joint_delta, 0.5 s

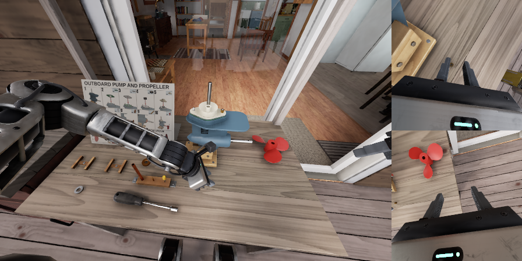R joints 136 103 -121 121 -98 88 19, 357 -439 232, 34 0 -94, 0 -100 0, 66. L joints 85 27 -119 118 -129 38 39, 339 -23 52, 14 -50 -85, -94 -33 4, 30. Torso joints 376. Base. Head 5 45. Camera 121 7 511, 71 6 -71, 9 -100 0

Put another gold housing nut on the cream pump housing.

L497498497495483515500500
